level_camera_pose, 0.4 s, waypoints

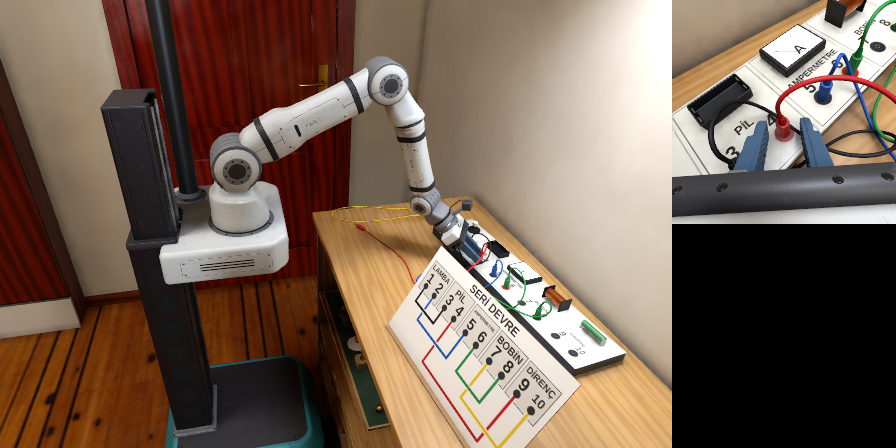R 422 766 1080, 71 65 -27, -35 -1 -94, 32. Base. Camera 817, 1 53 85, 100 -2 0
R605691520571565473465499406032 B500500500

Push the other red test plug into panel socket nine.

R604673523569570482462515409032
